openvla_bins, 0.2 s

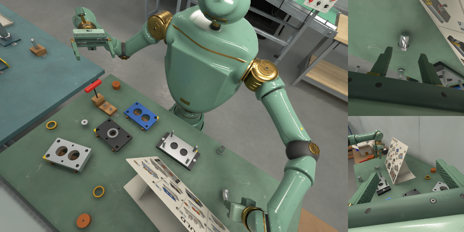R -289 -226 653, 40 83 -39, -87 22 -44, 110. L 224 329 651, -7 19 98, -98 -22 -3, 51. Base. Camera 798, 14 -54 -83

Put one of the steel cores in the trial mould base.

128 128 128 128 128 128 255 131 127 142 152 128 123 119 128 128 128
